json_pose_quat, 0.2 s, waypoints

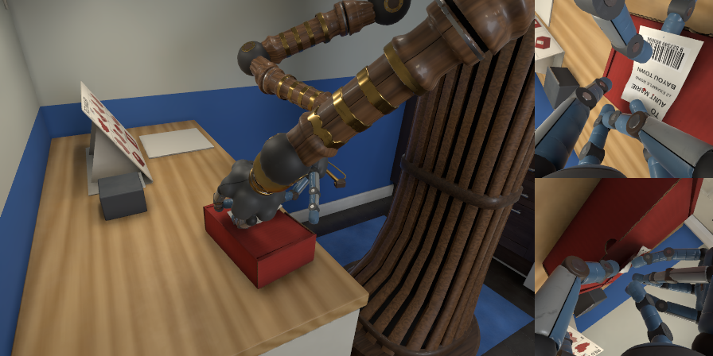R 625 -4 971, 81 10 -58, 57 7 82, 25, tips 0 -23 180, 146 0 157, 0 22 179, -146 0 157. L 715 5 971, 3 -71 -71, -95 20 -24, 0, tips 0 -27 160, 32 -5 189, -1 -35 190, -23 3 186. Base. Camera 950 608 1382, -41 -79 -46, -89 46 1
{"right": {"position": [0.625, -0.004, 0.971], "rotation": [0.304, 0.590, 0.665, 0.344], "gripper": 0.025, "thumb": [0.000, -0.023, 0.180], "index": [0.146, 0.000, 0.157], "middle": [0.000, 0.022, 0.179], "ring": [-0.146, 0.000, 0.157]}, "left": {"position": [0.715, 0.005, 0.971], "rotation": [0.215, 0.545, -0.745, 0.318], "gripper": 0.000, "thumb": [0.000, -0.027, 0.160], "index": [0.032, -0.005, 0.189], "middle": [-0.001, -0.035, 0.190], "ring": [-0.023, 0.003, 0.186]}, "base": [0.000, 0.000, 0.000]}

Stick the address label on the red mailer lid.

{"right": {"position": [0.605, -0.020, 0.969], "rotation": [0.304, 0.577, 0.670, 0.356], "gripper": 0.022, "thumb": [0.000, -0.021, 0.179], "index": [0.146, 0.000, 0.158], "middle": [0.000, 0.022, 0.178], "ring": [-0.146, 0.000, 0.158]}, "left": {"position": [0.716, 0.007, 0.964], "rotation": [0.213, 0.546, -0.746, 0.318], "thumb": [0.000, -0.027, 0.159], "index": [0.032, -0.005, 0.190], "middle": [-0.001, -0.032, 0.190], "ring": [-0.070, 0.003, 0.192]}}
